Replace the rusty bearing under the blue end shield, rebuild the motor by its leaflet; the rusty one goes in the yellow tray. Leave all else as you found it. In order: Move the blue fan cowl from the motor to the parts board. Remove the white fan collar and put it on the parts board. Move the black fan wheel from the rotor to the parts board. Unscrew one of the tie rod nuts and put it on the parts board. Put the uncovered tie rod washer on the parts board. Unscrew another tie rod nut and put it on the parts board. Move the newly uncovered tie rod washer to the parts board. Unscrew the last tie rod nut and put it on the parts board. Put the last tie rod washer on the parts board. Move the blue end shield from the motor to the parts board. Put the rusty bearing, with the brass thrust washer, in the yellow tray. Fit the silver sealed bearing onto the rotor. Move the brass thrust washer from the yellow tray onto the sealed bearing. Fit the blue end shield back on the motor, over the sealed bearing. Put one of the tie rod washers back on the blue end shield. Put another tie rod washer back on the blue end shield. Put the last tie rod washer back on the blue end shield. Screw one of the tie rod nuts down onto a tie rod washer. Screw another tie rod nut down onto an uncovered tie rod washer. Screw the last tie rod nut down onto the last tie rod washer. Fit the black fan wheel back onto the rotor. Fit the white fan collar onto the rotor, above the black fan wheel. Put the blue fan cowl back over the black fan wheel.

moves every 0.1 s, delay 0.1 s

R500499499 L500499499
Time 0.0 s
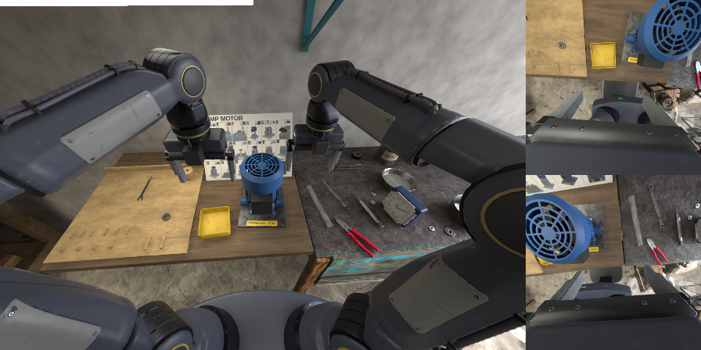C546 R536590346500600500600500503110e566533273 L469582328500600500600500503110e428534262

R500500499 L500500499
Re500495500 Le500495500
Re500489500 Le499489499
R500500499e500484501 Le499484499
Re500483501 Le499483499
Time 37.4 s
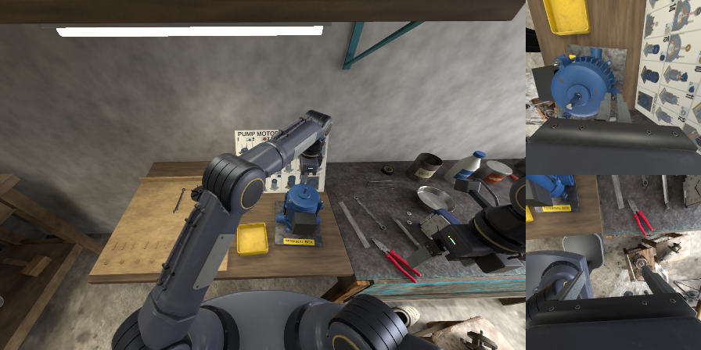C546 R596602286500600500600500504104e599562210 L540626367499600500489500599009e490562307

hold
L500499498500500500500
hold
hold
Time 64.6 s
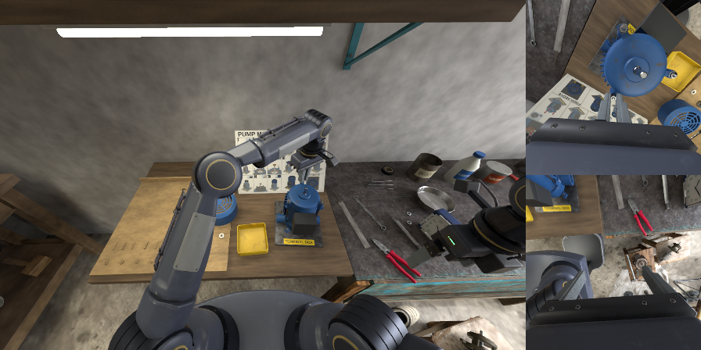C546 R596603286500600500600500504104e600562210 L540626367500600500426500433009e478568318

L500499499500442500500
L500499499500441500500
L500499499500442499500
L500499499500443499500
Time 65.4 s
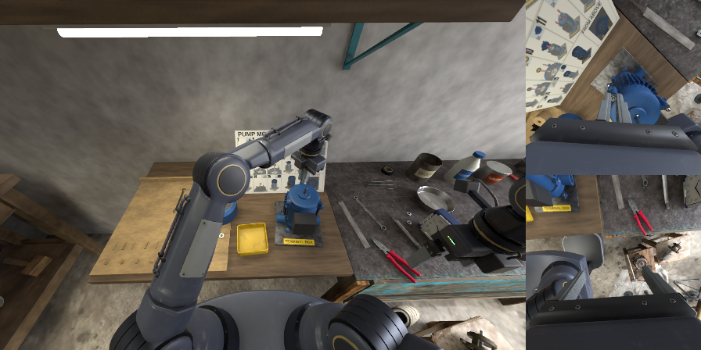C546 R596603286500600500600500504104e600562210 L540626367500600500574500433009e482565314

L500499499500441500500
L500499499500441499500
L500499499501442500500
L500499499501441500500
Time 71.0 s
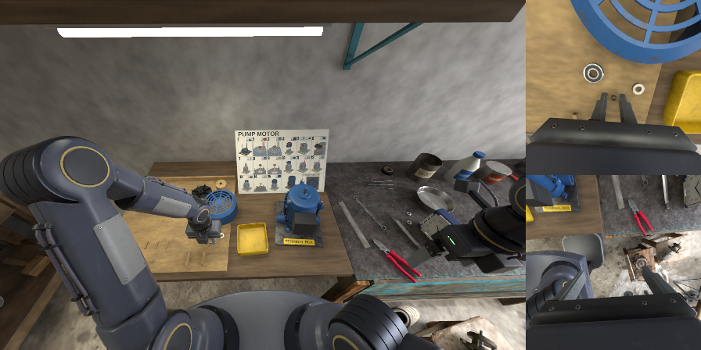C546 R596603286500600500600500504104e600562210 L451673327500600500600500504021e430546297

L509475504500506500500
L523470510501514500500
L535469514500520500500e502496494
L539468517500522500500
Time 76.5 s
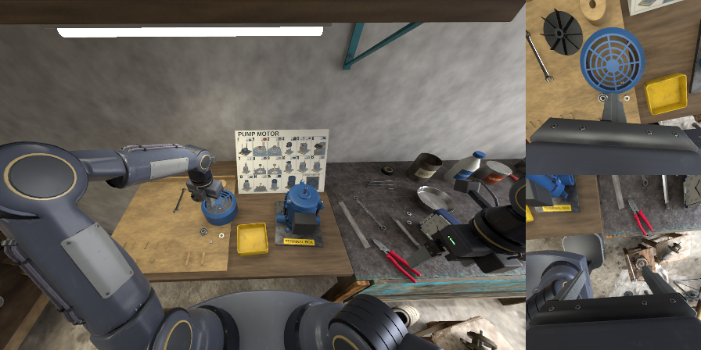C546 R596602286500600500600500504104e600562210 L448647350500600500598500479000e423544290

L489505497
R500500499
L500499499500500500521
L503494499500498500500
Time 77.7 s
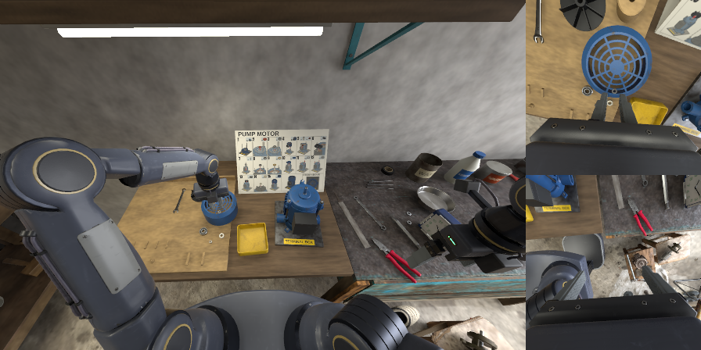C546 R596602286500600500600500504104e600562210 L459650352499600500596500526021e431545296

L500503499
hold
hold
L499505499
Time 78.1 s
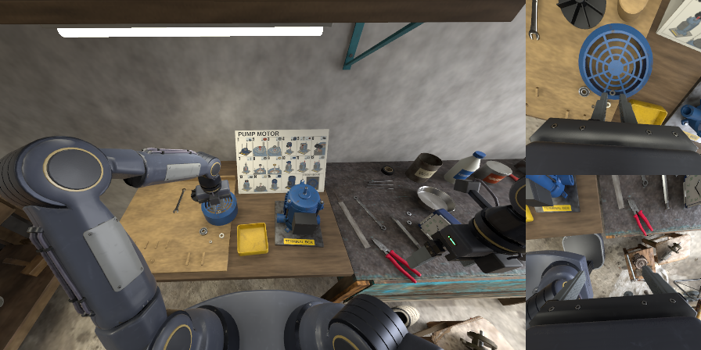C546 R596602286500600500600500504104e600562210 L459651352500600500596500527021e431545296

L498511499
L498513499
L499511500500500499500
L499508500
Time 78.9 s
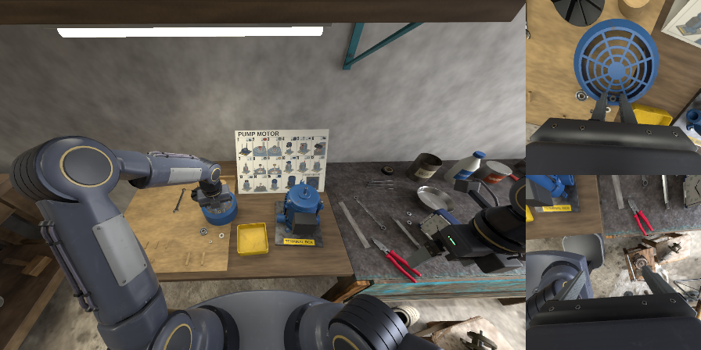C546 R596602286500600500600500504104e600562210 L459657352500600500596500527021e431547300

hold
hold
L500501499500500500495
hold
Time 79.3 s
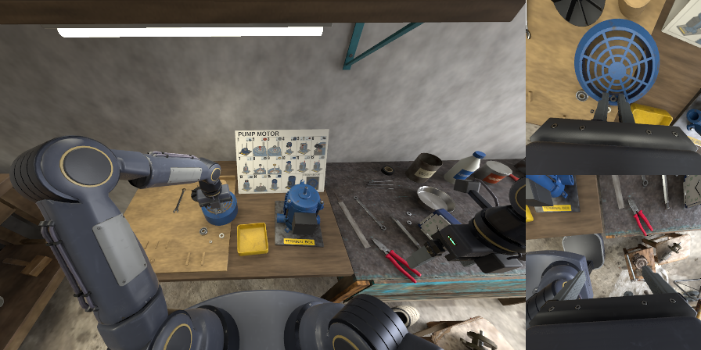C546 R596602286500600500600500504104e600562210 L459657352500600500596500527011e431547300

L500501499500500500497
hold
L500501499500500500497
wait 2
L500495499500500500495
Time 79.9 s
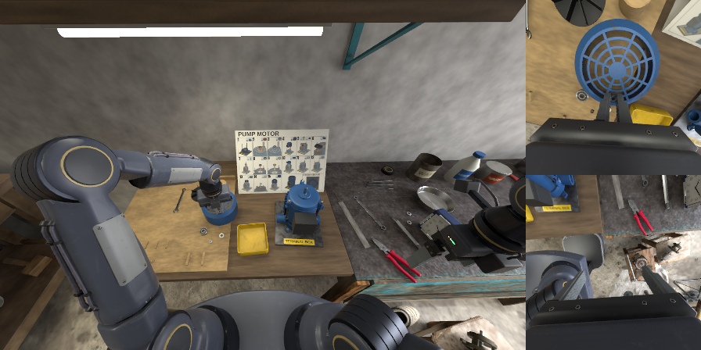C546 R596602286500600500600500504104e600562210 L459657352500600500596500527010e431547300

L497489499500501500500
L485484497500504500500
L470484494500507500500
L456486492500510499500
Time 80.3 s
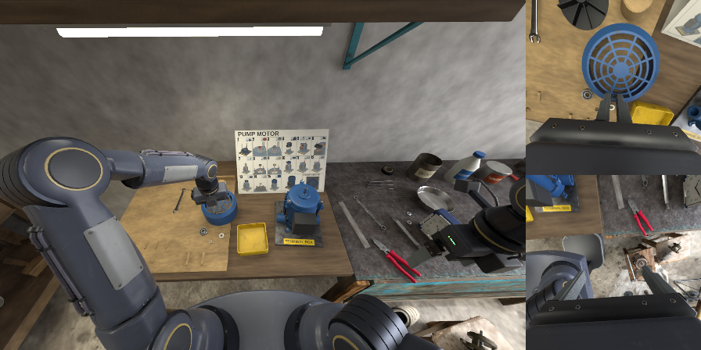C546 R596602286500600500600500504104e600562210 L453652351500600500598500522010e428545294

L449492492500513500500
L452509492500512500500
L461527494500510500500
L477541496500506500500
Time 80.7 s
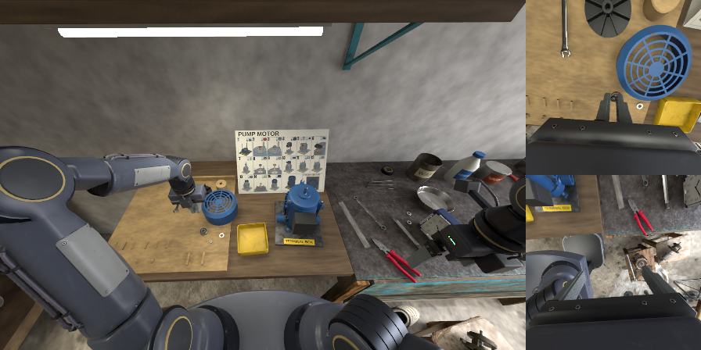C546 R596602286500600500600500504104e600562210 L434655348501600500600499506010e420545290

L491546498
L499540499
L501530499
L500518499
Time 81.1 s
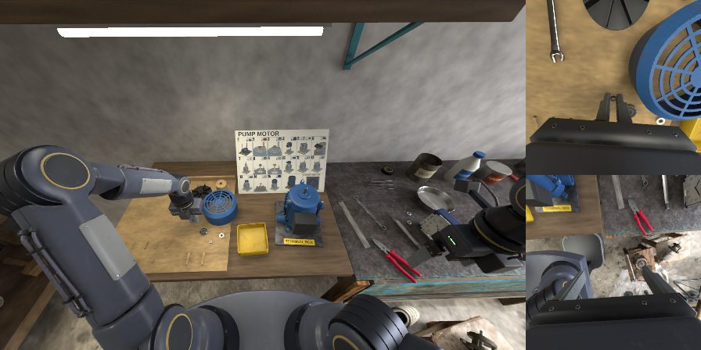C546 R596602286500600500600500504104e600562210 L432672347500600500600500503010e419552300

L500510499
hold
L500501499
hold
hold
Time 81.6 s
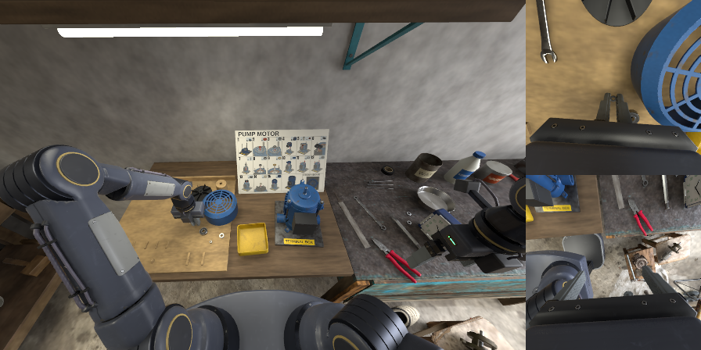C546 R596602286500600500600500504104e600562210 L432674348500600500600500503010e419554301

L500500499500500500511
hold
hold
hold
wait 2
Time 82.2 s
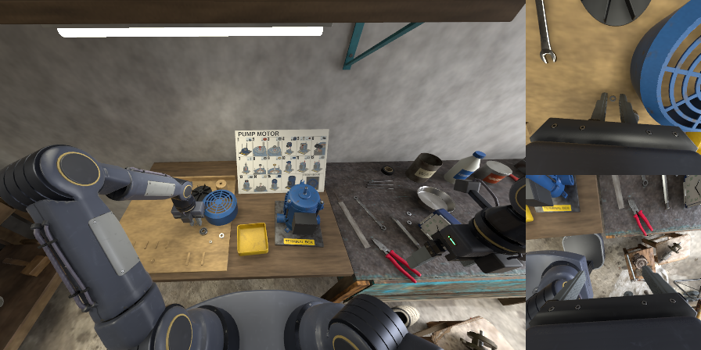C546 R596602286500600500600500504104e600562210 L432674347500600500600500503021e419553301

L499494500
L499483500
L500468500e497487480
L501454499500501500500
L507447499500508500500
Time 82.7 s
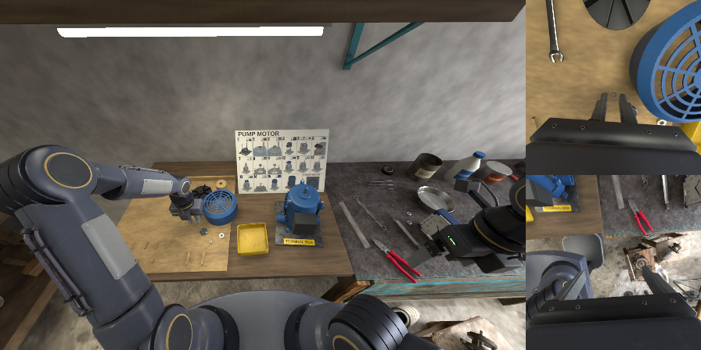C546 R596602286500600500600500504104e600562210 L432665348500600500600500503021e419548294

L518448498500520500500
L531457498500534500500
L542466498500547500500
L548476497499553500500
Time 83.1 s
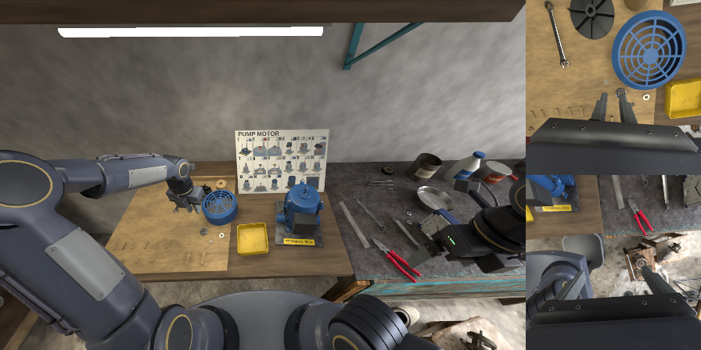C546 R596602286500600500600500504104e600562210 L441646347500600501595500468021e421543286

L550480497499556500500
L550481497500557500500
L550481497500557500500
L551480497500557500500
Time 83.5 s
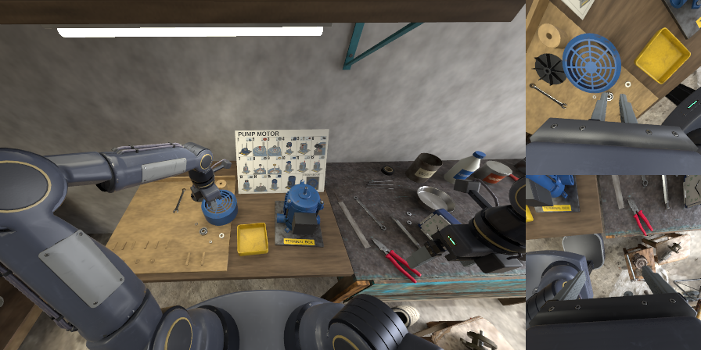C546 R596602286500600500600500504104e600562210 L462637346500600500542500409021e424543289

L551481497500556499500
L550481497500556499500
L551481497500558500500e513512525
L549481497500556500500
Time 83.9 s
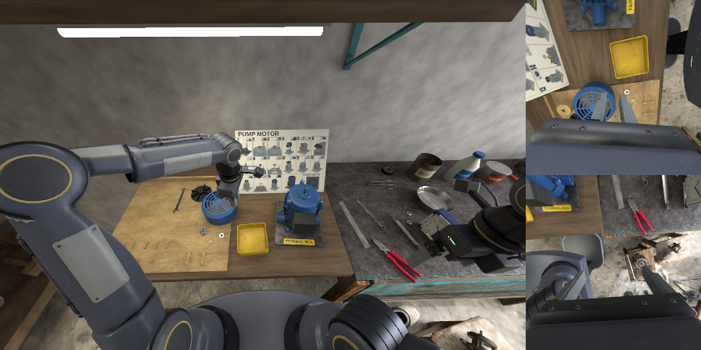C546 R596602286500600500600500504104e600562210 L484629345500600500463500407021e429547298

L550481497500556499500
L551482497500558499500
L552485497500558500500
L552489497500557500500
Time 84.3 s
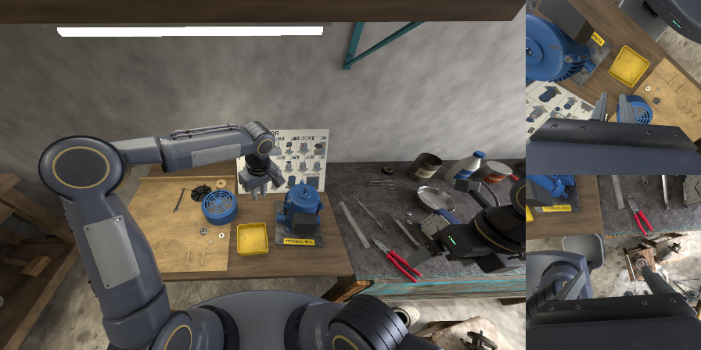C546 R596602286500600500600500504104e600562210 L505621345500600500407500464021e439552309

L550494496500554499500
L540503497500544499500
L524515498501527499500
L508519498501511500500
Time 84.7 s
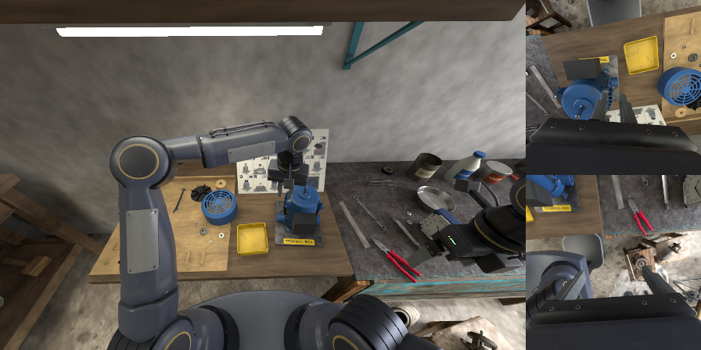C546 R596602286500600500600500504104e600562210 L522620344500600499404500528021e449558316

L501515498
L499509499500500499479
hold
hold
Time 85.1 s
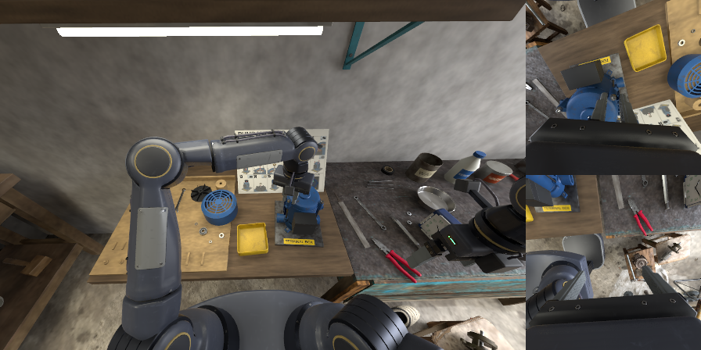C546 R596602286500600500600500504104e600562210 L525627344500600500407500537021e451561318

L499499499500500500500
hold
hold
hold
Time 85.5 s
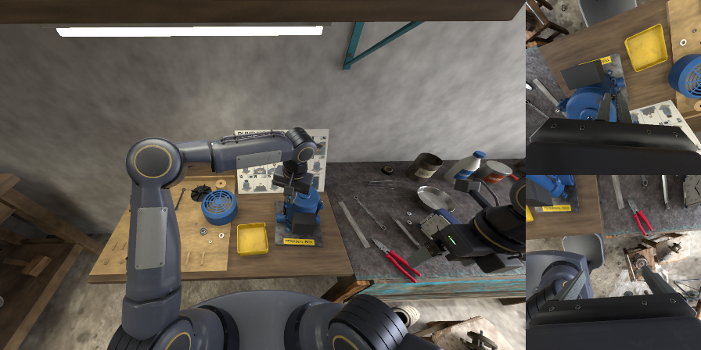C546 R596602286500600500600500504104e600562210 L525627344500600500407500537010e451561318

hold
L499499499500478500500e501497498
L499499499500455500500
L499499499500444500500
L499499498500444500500
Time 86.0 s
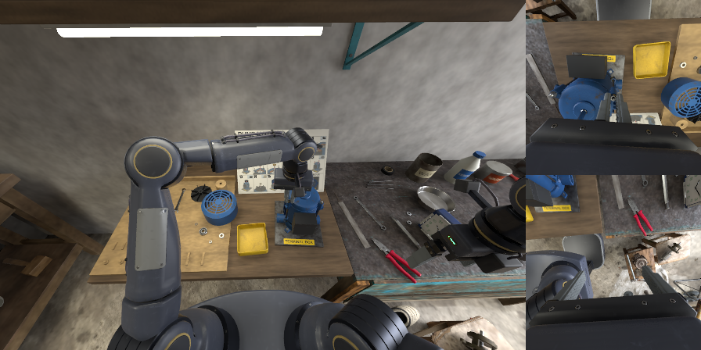C546 R596602286500600500600500504104e600562210 L525627344500600500401500488009e452558316

L499499498500444500500
L499499498500443500500
L499499499500444501500e507491491
L500499499500444500500
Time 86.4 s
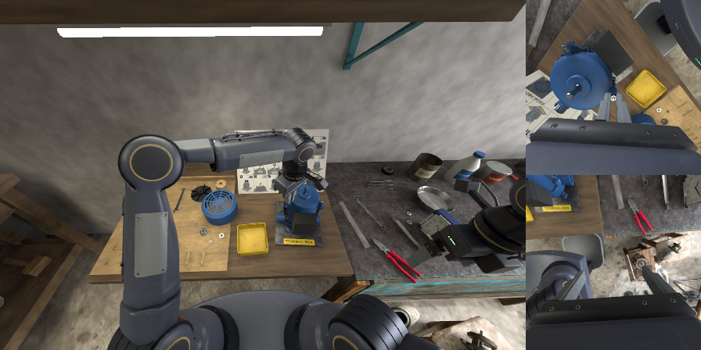C546 R596602286500600500600500504104e600562210 L525627344500600500441500420009e455554311

L500499499500444500500
L500499499500443500500
L500499499500444500500
L500499500500444500500
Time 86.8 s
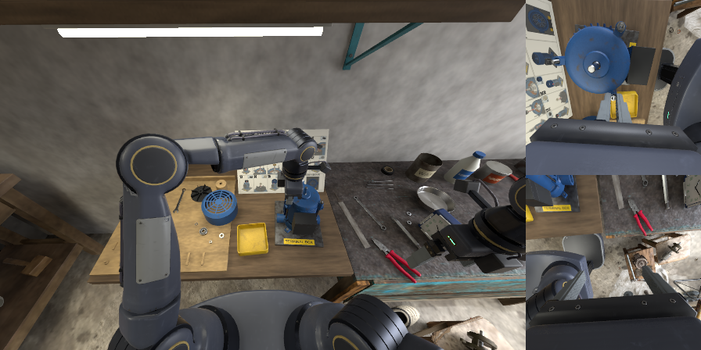C546 R596603286500600500600500504104e600562210 L525627344500600499516499401009e458550307

L500499500501443500500
L500499500501444500500
L500499500501444500500e507494491
L500499500500445500500
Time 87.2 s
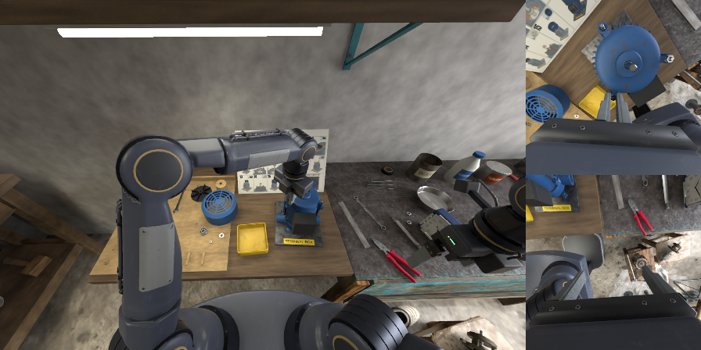C546 R596603286500600500600500504104e600562210 L525627344500600500577500436009e461547303

L500499500500444500500
L499499501501444500500
L499499501501444500500
L499499501501444500500
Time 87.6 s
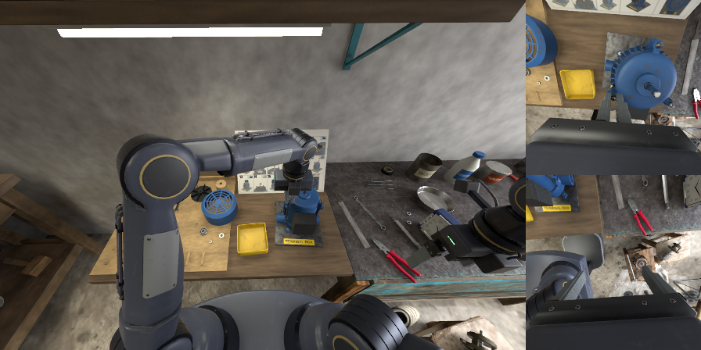C546 R596603286500600500600500504104e600562210 L525627344500600499598500521009e466544298

L499499501501445500500
L499499501501443500500
L498499501500444500500
L498499500500443500500
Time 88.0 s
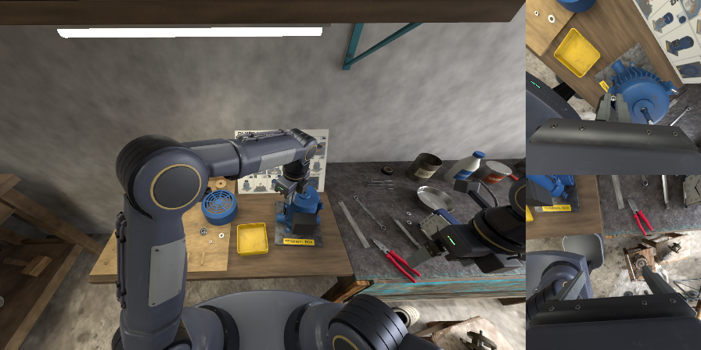C546 R596603286500600500600500504104e600562210 L525627344500600500553500585009e470543294

L498499500501444500500
L498499500501448501500
L498499500500466501500
L498499500500487501500
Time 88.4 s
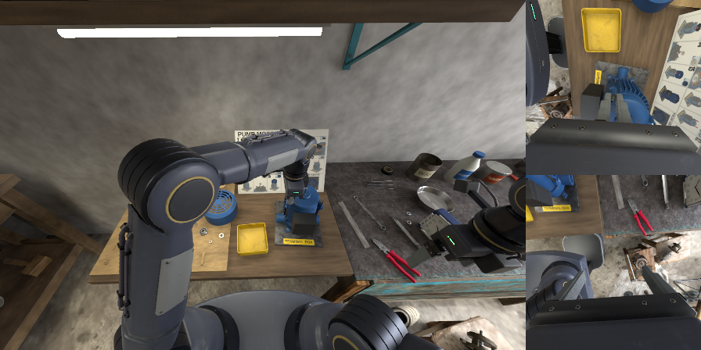C546 R596603286500600500600500504104e600562210 L525627344500600500487500599009e475542289

hold
hold
L498499500500501500510
L498499500500501500507
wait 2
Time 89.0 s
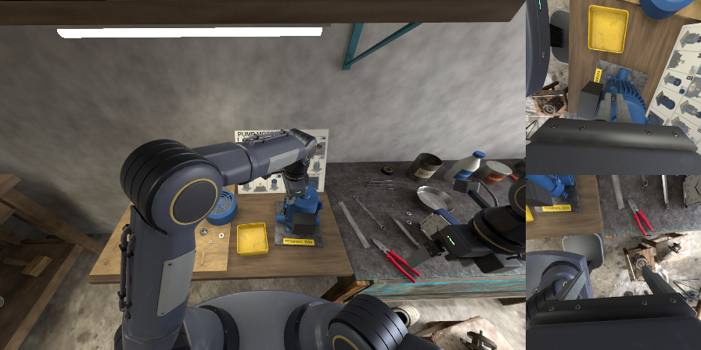C546 R596603286500600500600500504104e600562210 L525627344500600500485500599011e475542289

hold
hold
L499500498500504500500
L499500498500522500500
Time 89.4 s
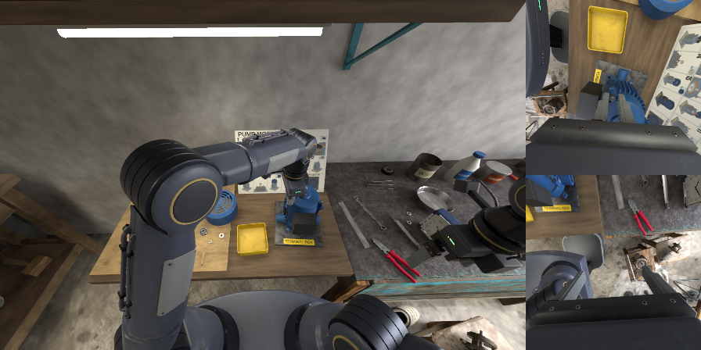C546 R596603286500600500600500504104e600562210 L525627344500600500488500599016e475542289

L499499499500541500500
L499499500500553500500
L499499500500555499500
L499500499500555499500e486504513
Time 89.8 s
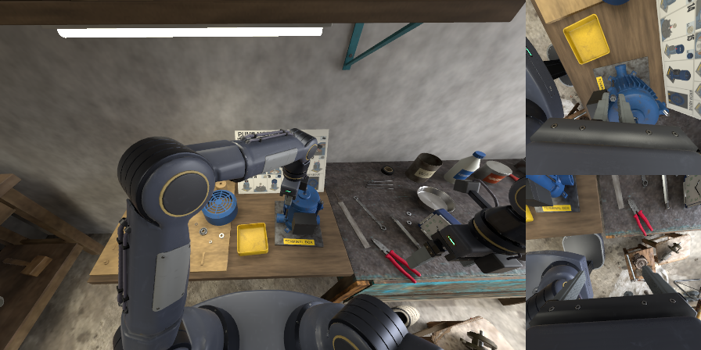C546 R596603286500600500600500504104e600562210 L525627344500600500551500586016e471542293

L499500499500556500500
L499500499500554500500
L500499499500555500500
L499499499500555500500
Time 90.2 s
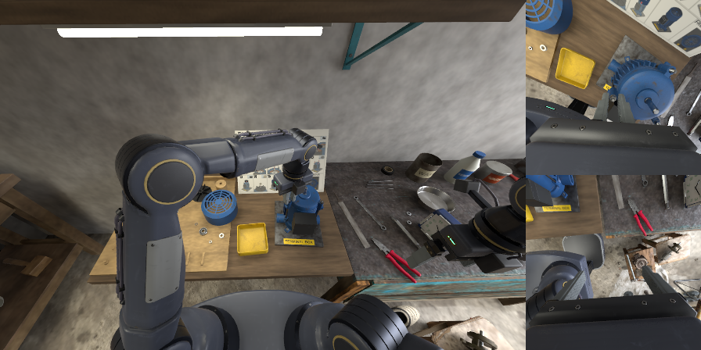C546 R596603286500600500600500504104e600562210 L525627344500600500597500524016e466544298

L499499499500555500500
L499500499500556500500
L499500499500555500500
L499500499500555500500
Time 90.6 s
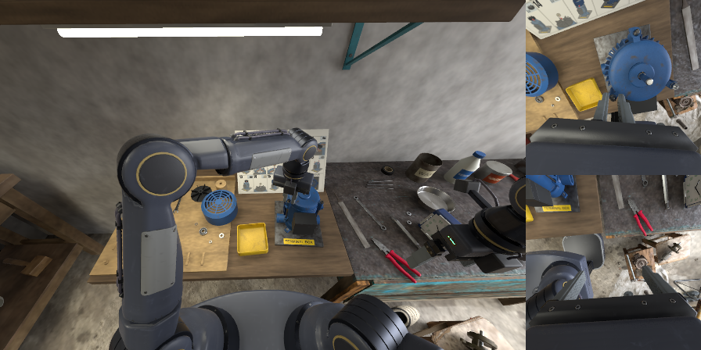C546 R596603286500600500600500504104e600562210 L525627344500600500586500448016e462546302

L499499499500555500500
L499499499500555500500e490509513
L499499499500555500500
L499500499500555500500
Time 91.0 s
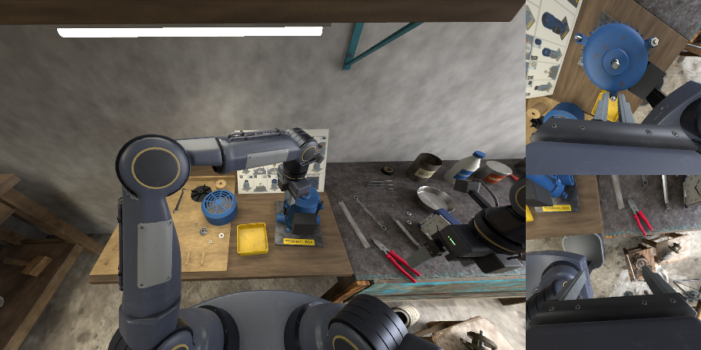C546 R596602286500600500600500504104e600562210 L525627344500600500524500403016e458550307

L499499499500555500500
L499499499500555500500
L499500499500555500500
L499500499500554500500
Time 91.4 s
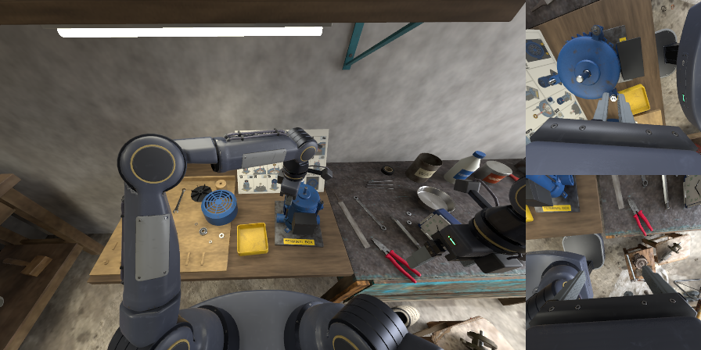C546 R596602286500600500600500504104e600562210 L525627344500600500448500414016e455553311

L498499499500555500500
L498499499500555499500
L499500499500555500500e493513512
L499500499500555500500
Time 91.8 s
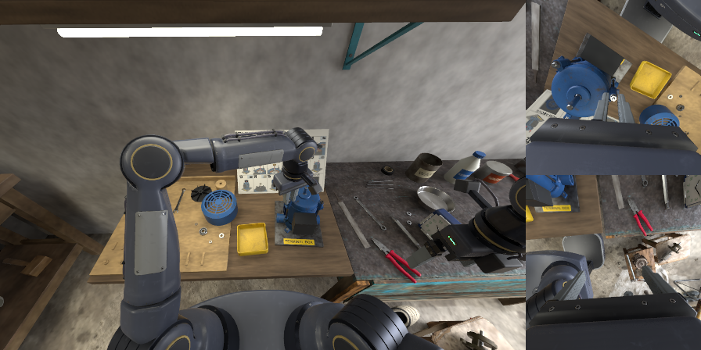C546 R596602286500600500600500504104e600562210 L525626344500600500403500476016e453557315

L499499499500551500500
L499499499500534500500
hold
hold
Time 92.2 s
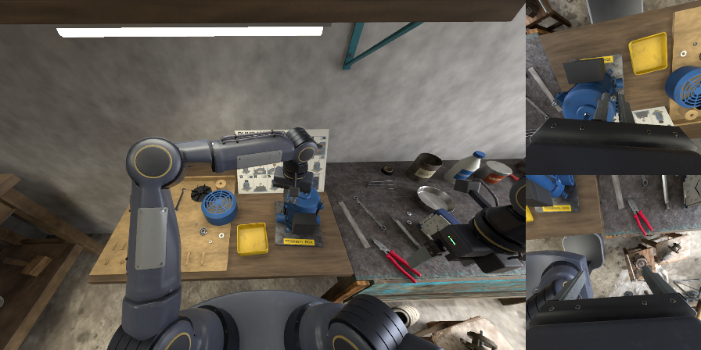C546 R596602286500600500600500504104e600562210 L525627344499600500403499525016e452561318

L499499499500500499484
hold
hold
hold
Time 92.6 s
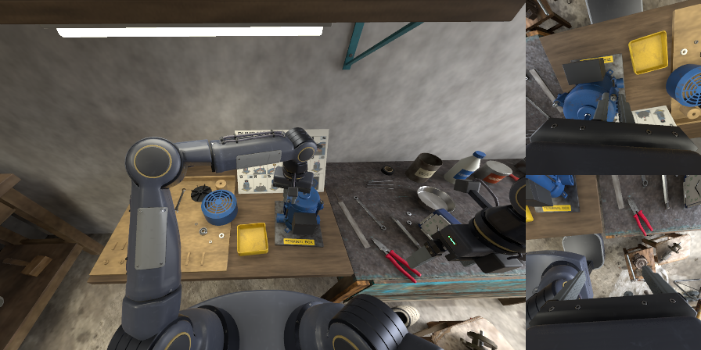C546 R596602286500600500600500504104e600562210 L525627344500600500403500526014e451561318

hold
hold
L499499498500496500500
L499499498500477500500
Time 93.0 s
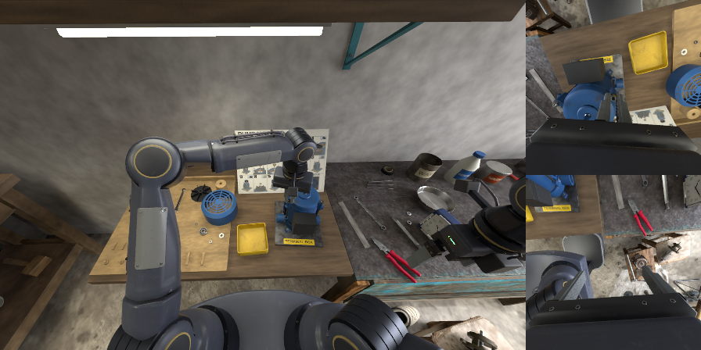C546 R596602286500600500600500504104e600562210 L525627344500600500403500524009e451560318

L499499498500457500500
L499499498500446500500
L499499498500445500500e506490491
L499499498500444500500
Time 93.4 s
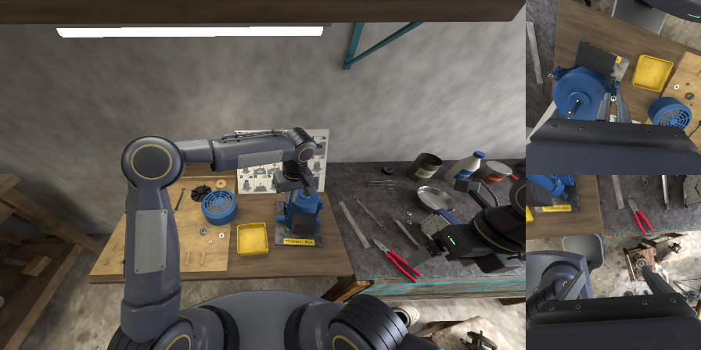C546 R596602286500600500600500504104e600562210 L525627344500600500410500456009e453556314

L500499498500444500500
L500499499500443500500
L500499499500444500500
L500499499500445500500
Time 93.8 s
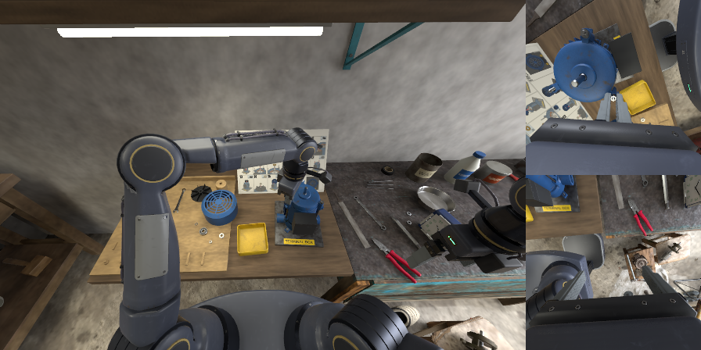C546 R596602286500600500600500504104e600562210 L525627344500600500470500405009e456552309

L500499499500445500500
L500499499500444500500e507493491
L500499499500443500500
L500499499500444500500
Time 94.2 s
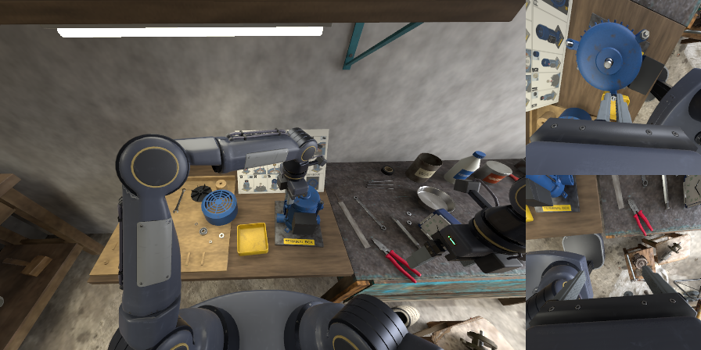C546 R596602286500600500600500504104e600562210 L525627344500600500547500412009e459549305

L500499499500444500500
L500499499501443500500
L500499500501443500500
L500499500501445500500
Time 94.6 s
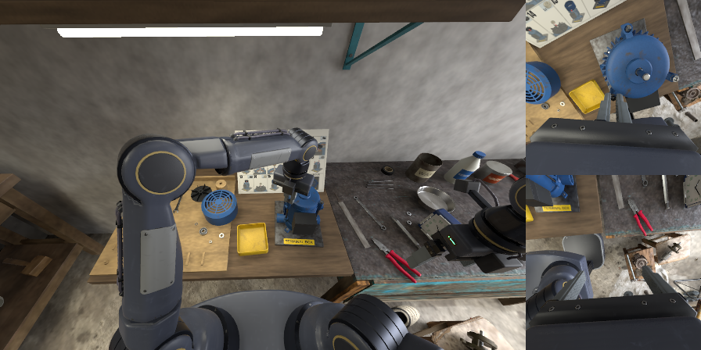C546 R596602286500600500600500504104e600562210 L525626344500600500597500474009e464546300

L500499500500445499500
L499499500500444499500
L499499500501444500500
L499499500501444500500e509497491
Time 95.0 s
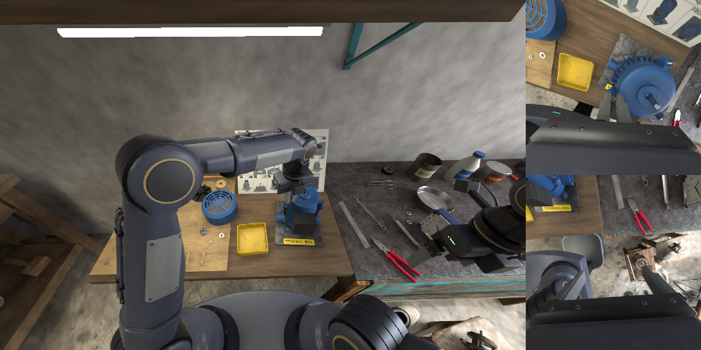C546 R596602286500600500600500504104e600562210 L525626344500600500587500550009e468543296

L499499500500443500500
L499499500500445500500
L499499500500444500500
L499499499501444500500
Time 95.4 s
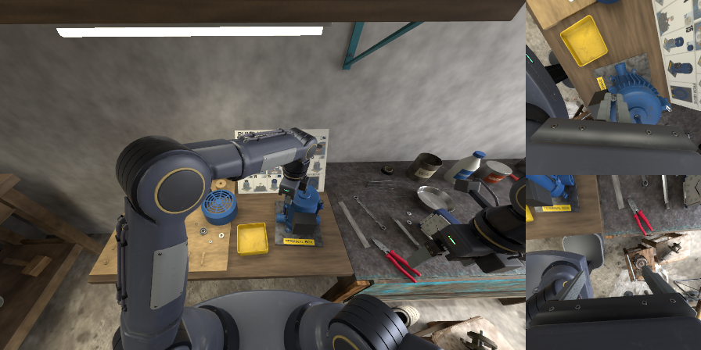C546 R596602286500600500600500504104e600562210 L525626344500600500522500597009e472542292

L499499499501448500500
L499499499500465500500
hold
hold
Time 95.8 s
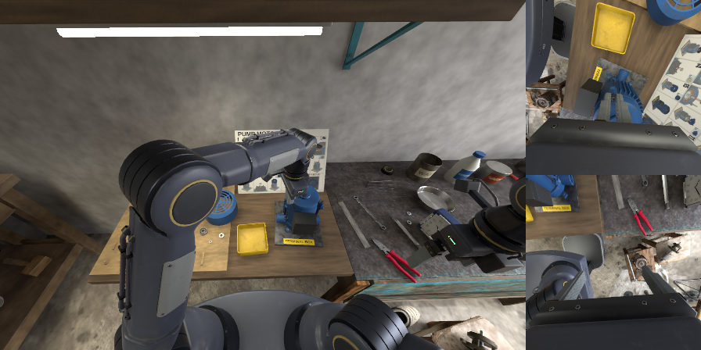C546 R596602286500600500600500504104e600562210 L525626344500600500473500596009e475541289

hold
L499499499500500500510
L499499499500500500507
hold
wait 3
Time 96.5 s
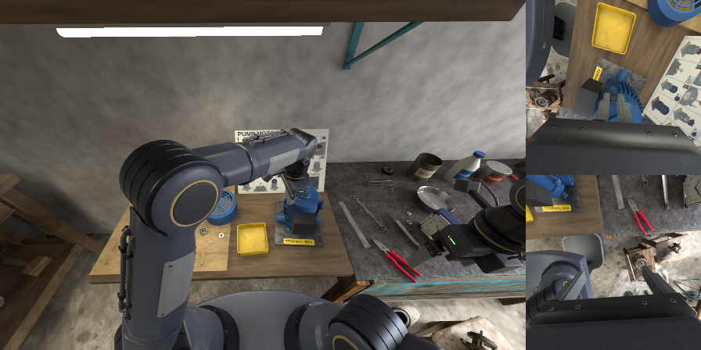C546 R596602286500600500600500504104e600562210 L525626344500600500473500596016e475542289

L499500499500512500500
L499500499500533500500
L498499500500550500500
L498499500500556500500
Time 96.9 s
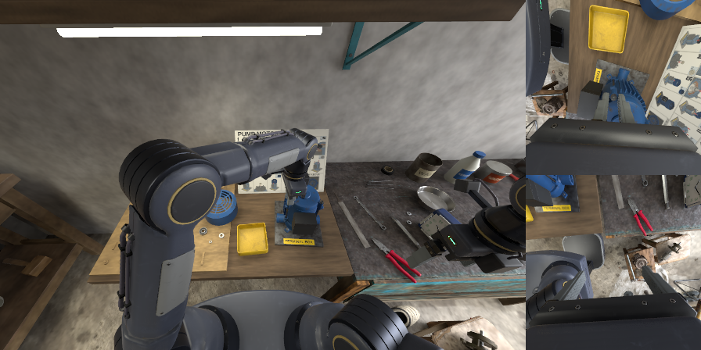C546 R596602286500600500600500504104e600562210 L525626344500600500503500600016e473542291

L499499499500556500500
L499500499500557500500
L499500499500557500500
L499500499500557500500
